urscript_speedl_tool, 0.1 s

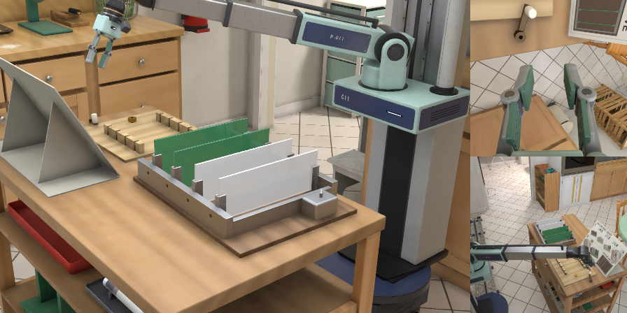R -414 495 1892, -33 88 -34, -65 -47 -59, 34. Base. Camera 688, 1 39 92, 100 -1 0

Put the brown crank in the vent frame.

speedl(in_tool([-0.011, 0.001, 0.037, 0.13, 0.14, -1.30]), a=5)
rq_move(165)
set_base([0.000, 0.000, 0.00])
